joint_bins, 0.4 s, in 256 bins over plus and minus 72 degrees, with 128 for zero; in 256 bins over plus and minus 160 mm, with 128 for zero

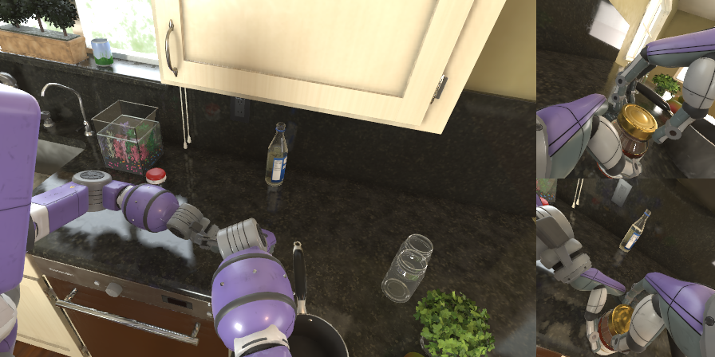R joints 139 31 -100 102 -97 56 -140, 549 7 102, 0 0 -100, 80 60 0, 51, tips 15 14 124, 21 80 125, 4 81 125, -12 76 122. L joints 92 48 -70 111 -124 30 -93, 554 -2 44, -2 -85 -52, -100 3 0, 60, tips 15 -8 125, 21 -82 125, 4 -85 125, -13 -84 121. Torso joints 370. Camera 289 -379 726, 46 64 -62, 84 -53 9

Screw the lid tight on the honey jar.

135 111 122 127 113 161 201 97 128 128 128 128 128 128 128 127 128 128 124 127 126 127 130 130 123 131 133 120 128 128 128 128 128 128 128 128 128 128 128 128 128
